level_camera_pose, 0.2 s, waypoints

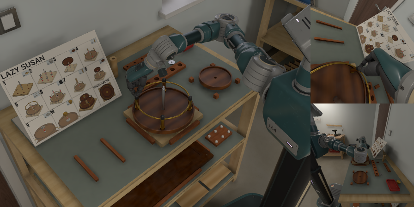R -74 923 991, -2 100 0, -100 -2 -9, 0, tips 14 43 124, 16 53 126, 6 44 66, -10 42 58, -22 41 53. Base. Camera 1066, 0 70 71, 100 0 0
R482731498498600500400498491000t500500500i500500500m500500500r500500500l500500500 B500500500

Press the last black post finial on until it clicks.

R482733498499600501400500491000t502508497i501492497m500500503r500499502l501499502
